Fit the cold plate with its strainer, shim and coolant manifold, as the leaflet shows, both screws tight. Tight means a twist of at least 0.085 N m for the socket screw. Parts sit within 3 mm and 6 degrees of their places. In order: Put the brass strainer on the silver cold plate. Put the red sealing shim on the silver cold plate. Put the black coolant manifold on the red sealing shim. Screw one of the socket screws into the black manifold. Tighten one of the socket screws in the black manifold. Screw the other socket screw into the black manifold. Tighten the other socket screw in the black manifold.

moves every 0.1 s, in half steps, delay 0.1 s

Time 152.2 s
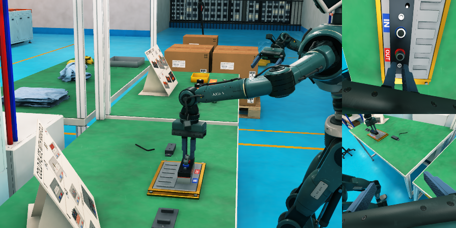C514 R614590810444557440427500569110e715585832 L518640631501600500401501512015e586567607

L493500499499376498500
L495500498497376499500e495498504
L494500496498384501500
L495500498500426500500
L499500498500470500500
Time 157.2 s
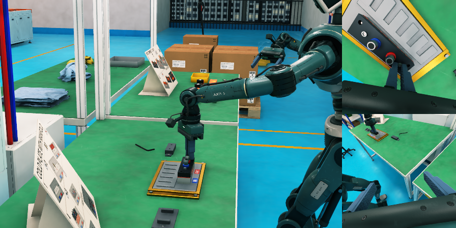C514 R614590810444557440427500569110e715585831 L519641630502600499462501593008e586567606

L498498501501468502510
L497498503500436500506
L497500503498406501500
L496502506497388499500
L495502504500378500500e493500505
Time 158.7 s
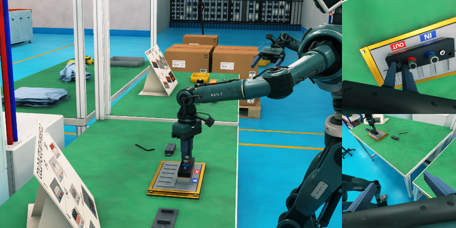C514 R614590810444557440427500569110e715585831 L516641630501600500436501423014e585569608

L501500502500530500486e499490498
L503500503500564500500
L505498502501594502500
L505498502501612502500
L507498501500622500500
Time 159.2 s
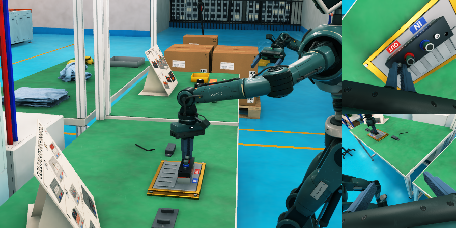C514 R614590809444557440427500569110e715585832 L517641631501600500404501474008e585567607

L506498500500624500500
L506498498502624499500
L505498496502622499500
L505498496501624502500
L504498494501616502500e504490494
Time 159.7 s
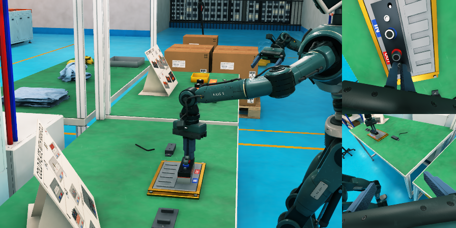C514 R614590810444557440427500569110e715585832 L519641630502600500433501575008e586567606

L503498497501576502500
L499498498500530500500
hold
hold
L498498501500468500510
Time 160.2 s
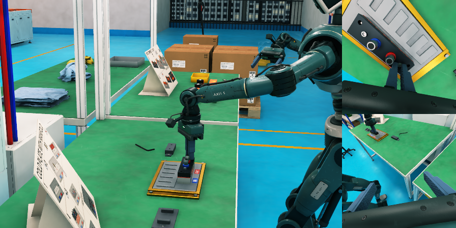C514 R614590810444557440427500569110e715585832 L519641630502600500462501593008e586566606

L497498503500436500506
L497500503498406501500
L497502503497388499500
L495502504499378498500
L493500505500376500500
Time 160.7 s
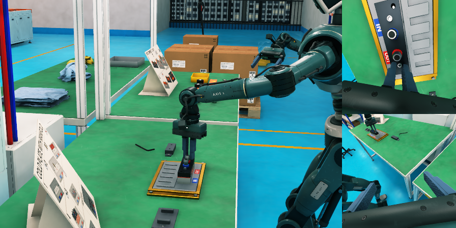C514 R614590810444557440427500569110e715585832 L518641631501600500406501534014e586567606

L494500500498376501500e495498504
L493500499498376501500
L492500497500376500500
L497502497499384498500
L498500496499426498500
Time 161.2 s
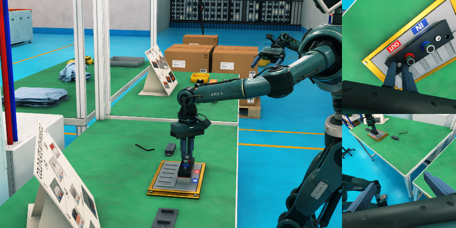C514 R614590810444557440427500569110e715585832 L516641630501600499427501432014e585568608

L498500501500472500500
L498500501
L500500500500500500500
L500500500500506500486
L503500501500530500500
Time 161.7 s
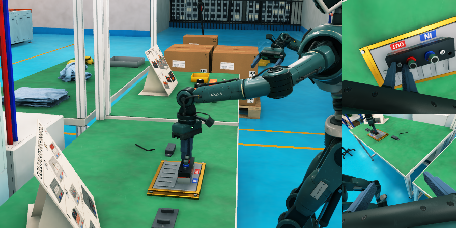C514 R614590810444557440427500569110e715585832 L516641630501600500435501424011e585568608

L503500503500560500500
L505500502500592500500
L505500502503614501500
L507500501503622501500e502490495
L506500500500624500500
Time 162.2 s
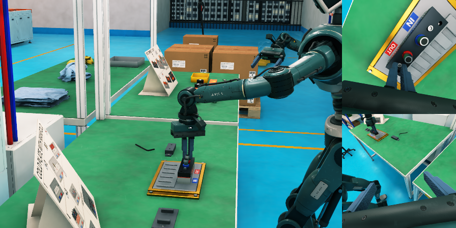C514 R614590810444557440427500569110e715585832 L518641631501600500400501495008e585568607

L506498498500624500500
L506498498500622500500
L505498496503624501500
L504498494503616501500
L503498497501574502500
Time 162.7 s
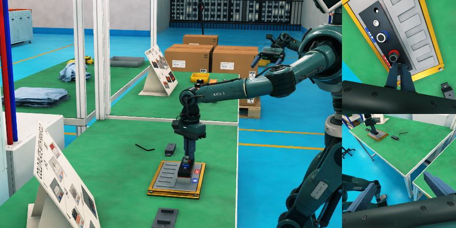C514 R614590809444557440427500569110e715585831 L519641630501600500450501587008e587567606

L501498497500530500500
L500498500
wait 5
L500496500
hold
hold
L499496503498470501510
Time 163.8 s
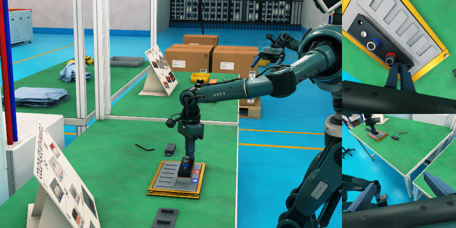C514 R614590809444557440427500569110e715585832 L519641630502600500462501592008e587567606

L497496503498436501506
L498500505500406500500
L497502503499388498500e495498504
L495502504499378498500
L493500503498376501500
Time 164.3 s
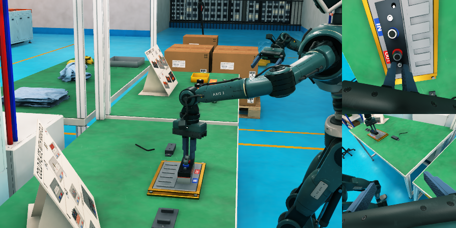C514 R614590809444557440427500569110e715585832 L518640631501600500406501534014e586567606

L494502500497376499500
L495500498499376498500
L492500497500376500500
L494500496498384501500e496496502
L497502497500426500500
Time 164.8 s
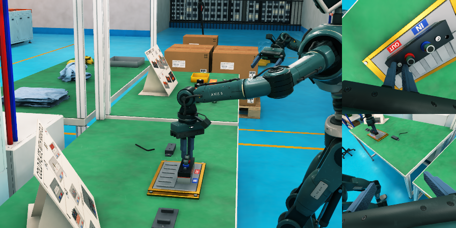C514 R614590810444557440427500569110e715585832 L517640631501600500427501432014e585568607

L497498499500470500500
hold
L500500500
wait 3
L500502500
hold
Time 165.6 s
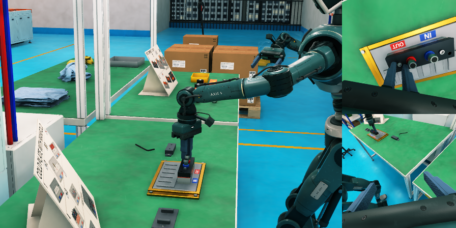C514 R614590810444557440427500569110e715585832 L516640630501600500437500423014e585568608

hold
hold
L503500501500530500486
L503500503500564500500
L505500502500594500500
L505500502502612499500
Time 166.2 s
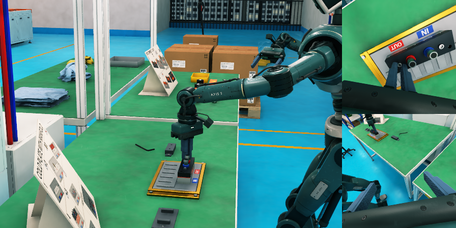C514 R614590810444557440427500569110e715585832 L517641631501600499417501445009e585568607

L507500501502622499500
L506500500503624501500
L508500499501624502500
L507500497501624502500e504490494
L505500496500624500500
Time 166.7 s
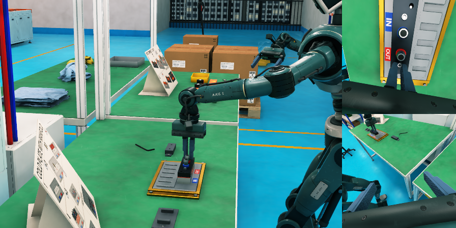C514 R614590810444557440427500569110e715585832 L518641631501600500413501549009e586567606

L505498496502616499500
L503498497500574500500
L502498499500528500500
L500498500
L500498500500500500500
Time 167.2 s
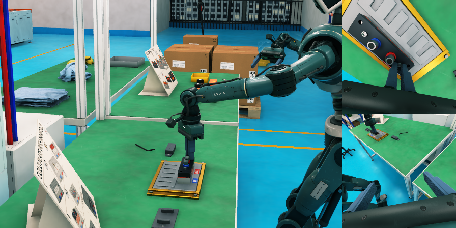C514 R614590810444557440427500569110e715585832 L519641630501600499462501592009e587566606

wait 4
L500496500
hold
hold
L499496503500470500510
L499496503500436500506
L497500503500406500500
L495502504499388498500
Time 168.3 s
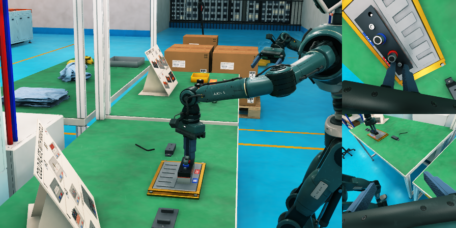C514 R614590810444557440427500569110e715585832 L519640630501600500429501570015e586567606

L495502504499380498500
L494500502497376499500e495496504
L494500500497376499500
L491500499500376500500
L495500498500376500500
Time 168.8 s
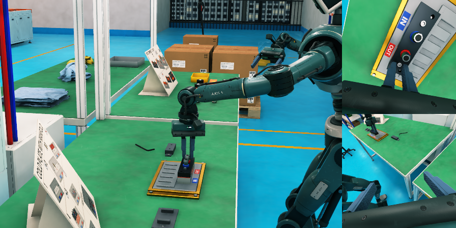C514 R614590810444557440427500569110e715585832 L517640631501600500405501468015e585567607

L496500495498384501500
L497500497498426501500
L497502499500470500500
L500500500
hold
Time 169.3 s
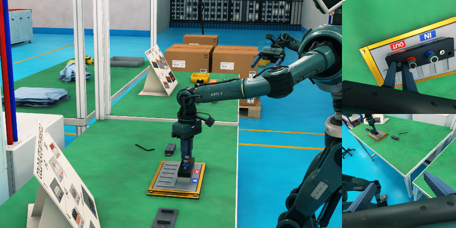C514 R614590810444557440427500569110e715585832 L516640630501600500437500422015e585568607

L500500500500506500485
L501500502500532500500
L503500503500562500500
L505500502500592500500
L507500501500612500500
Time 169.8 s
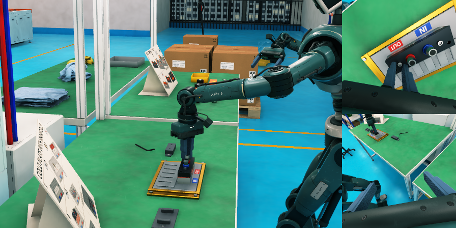C514 R614590810444557440427500569110e715585832 L517640631501600499411501454014e585568607

L507500501502622499500e503492497
L507500501502624499500
L506500500502624499500
L506498498500624500500
L505498496501624502500
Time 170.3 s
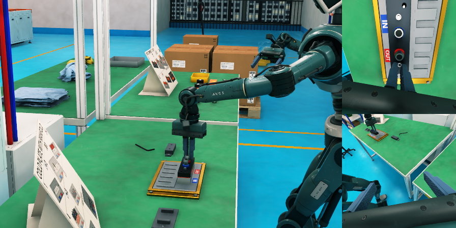C514 R614590809444557440427500569110e715585832 L519640631501600499419502558008e586567606

L505498496503616501500
L503498497502574499500
L502498499500528500500
hold
hold
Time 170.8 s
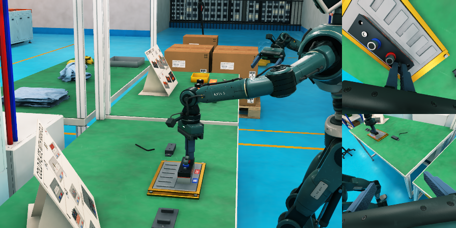C514 R614590809444557440427500569110e715585832 L519640630501600500462501592008e587567605

L501498502500470500510
L499498503500436500507
L497500503499406498500e495496504
L495502504499388498500
L493500505498378501500
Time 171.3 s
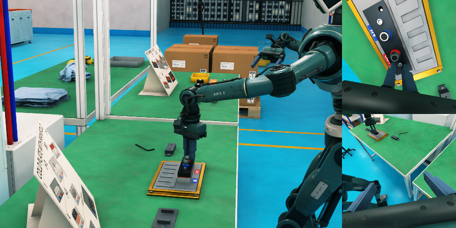C514 R614590810444557440427500569110e715585832 L519640631502600500416501554015e586567606

L493500503498376501500
L494500500499376498500
L493502499499376498500
L494500496499376498500
L494500496498384501500
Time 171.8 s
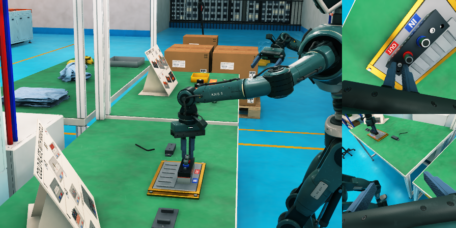C514 R614590810444557440427500569110e715585832 L517640631502600500414501448015e585568607

L497500497498424501500e498496501
L498500501500470500500
hold
hold
hold
hold
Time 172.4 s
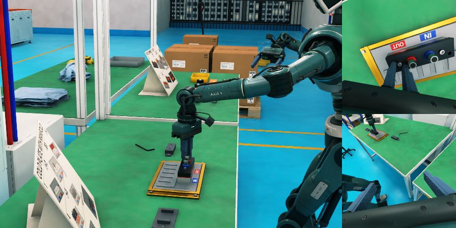C514 R614590810444557440427500569110e715585832 L516640630501600500436501423015e585568608

L500502500
hold
L500502500
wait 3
L503500501500530500485
L503500503500564500500
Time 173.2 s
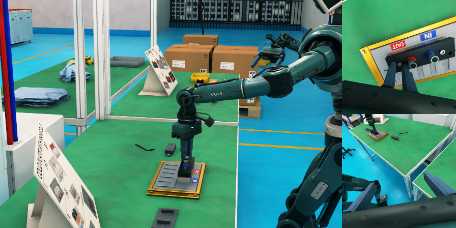C514 R614590810444557440427500569110e715585832 L516641631501600500431501428013e585568608

L505500502500594500500
L505500502501612502500
L507500501503622501500
L506500500502624499500
L508500499500624500500e502490495
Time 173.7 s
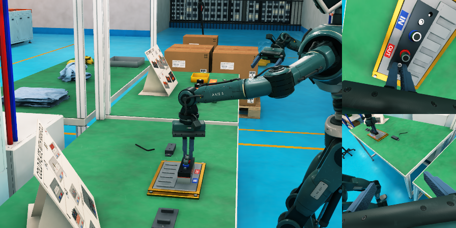C514 R614590810444557440427500569110e715585832 L518641631501600500402501517008e586568607

L507500497501624502500
L505500496500624500500
L505500496500616500500
L503500497500574500500
L502500499502528499500
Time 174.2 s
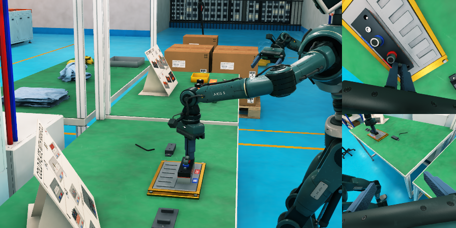C514 R614590809444557440427500569110e715585832 L519641630501600499460501591008e587566605

L500500500
hold
L500500500500496500510
L499500503500470500507
L497500503500438500500
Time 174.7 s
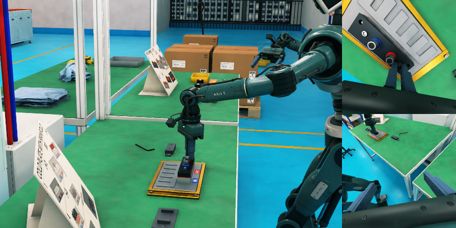C514 R614590810444557440427500569110e715585832 L519641630501600500454501589016e587567606

L497500503498408501500
L495500504497388499500
L495500504499378498500
L493500503500376500500e494500507
L494500500500376500500e495496504
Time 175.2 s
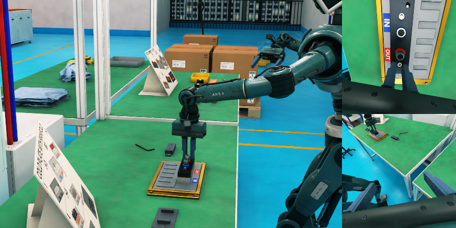C514 R614590810444557440427500569110e715585832 L518641631501600500401501512015e586568607

L493500499500376500500
L494500496497376499500
L494500496497384499500
L497500497500426500500
L497500499500472500500
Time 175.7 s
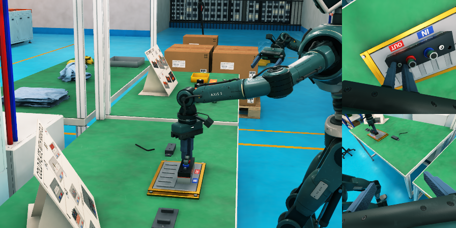C514 R614590810444557440427500569110e715585832 L516641630501600500435501424015e585568608

L500500500
L501500502500500500500
hold
L500500500
L500500500500506500485
L501500502500530500500
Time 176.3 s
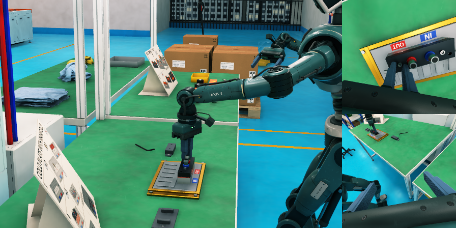C514 R614590810444557440427500569110e715585832 L516641630501600500436501423014e585568608

L503500503500562500500
L505500502502592499500
L505500502502612499500
L507500501501622502500e502492495
L506500500501624502500
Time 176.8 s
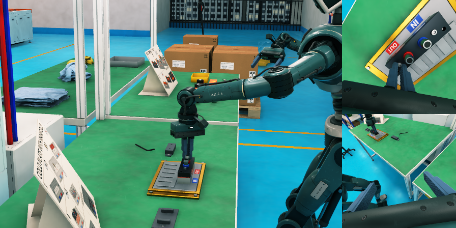C514 R614590810444557440427500569110e715585832 L517641631502600499401502484008e585568607

L506500500502624499500
L507500497502624499500
L505500496502624499500
L504500494501616502500
L503500497501576502500
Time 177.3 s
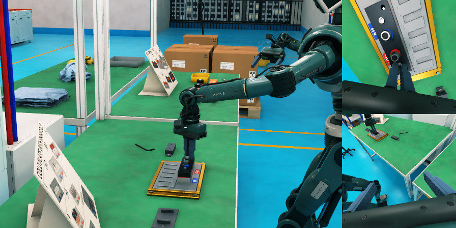C514 R614590810444557440427500569110e715585831 L519641630502600500442501581008e587567606

L502500499500530500500
L500500500
hold
L500500500500494500510
L499500503500470500507
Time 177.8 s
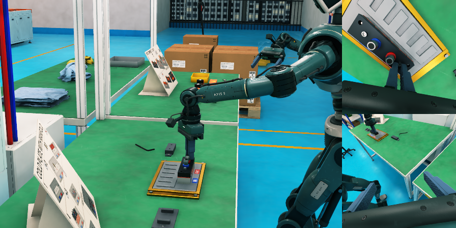C514 R614590810444557440427500569110e715585831 L519641630501600500462501592008e587567606

L497500503500438500500e496494502
L497500503500408500500
L495498504500388500500
L494500502499378498500
L493502503497376499500
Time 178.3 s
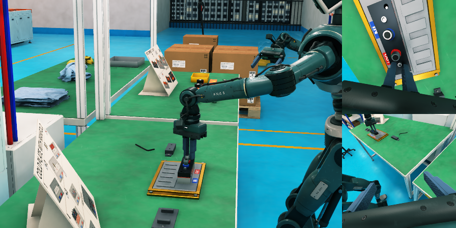C514 R614590810444557440427500569110e715585832 L518640631501600500410501544015e586567606

L494502500497376499500
L493500499500376500500
L494500496500376500500
L495500498500384500500e495498504
L497500497499426498500
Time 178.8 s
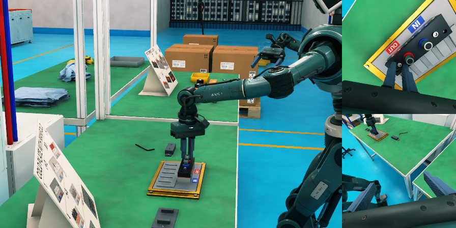C514 R614590809444557440427500569110e715585832 L517641631501600500420501439015e585568607

L497500499500470500500
L500500500500494500500
hold
hold
L501500502500532500485
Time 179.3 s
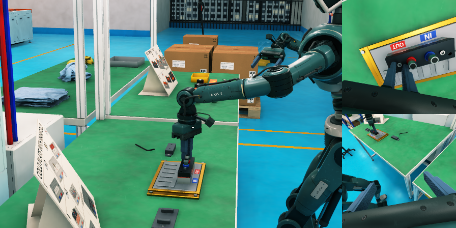C514 R614590810444557440427500569110e715585831 L516641630501600500437501423015e585568608

L503500503500564500500
L506500504500594500500
L505500502500612500500
L507500501502622499500
L506500500503624501500
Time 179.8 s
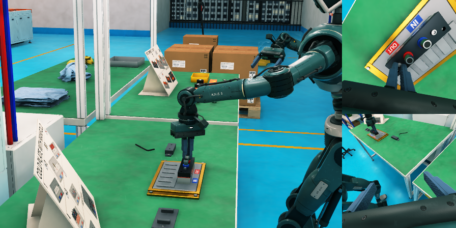C514 R614590809444557440427500569110e715584831 L517641631501600499401501484008e585568607

L506500500503626501500e504492494
L506500498500624500500
L505500496500624500500
L505500496501616502500
L503500497501574502500
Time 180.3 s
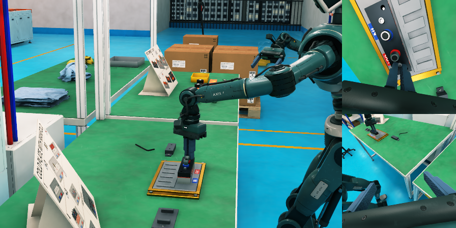C514 R614590810444557440427500569110e715584831 L519641630501600499442501582008e587567606

L502500499500528500500
hold
hold
L498500501500472500510
L496500502500440500507
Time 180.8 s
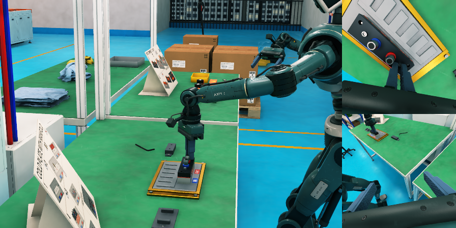C514 R614590810444557440427500569110e715584831 L519641630501600499460501592008e587567606

L494500502499412498500
L494500502499396498500e492496506
L496500502500386500500
L496498500500382500500
L496500500500382500500
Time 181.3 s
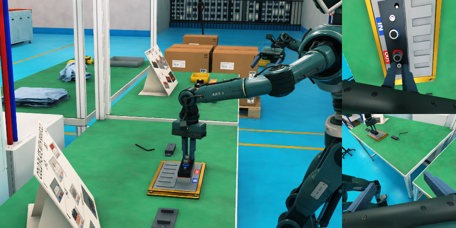C514 R614590810444557440427500569110e715585832 L518641630501600500404501528015e586567606

L496500500497384499500
L496500500497384499500
L496500500500390500500
L497502499500428500500
hold
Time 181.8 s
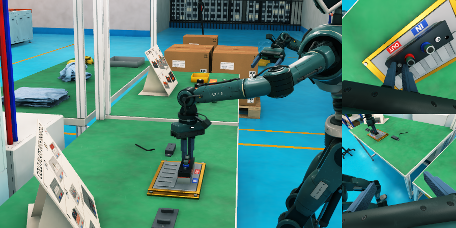C514 R614590810444557440427500569110e715585832 L517641630501600500424501435015e585568607

hold
hold
L500498500500514500485
L502498499500528500500
L502500499500540500500
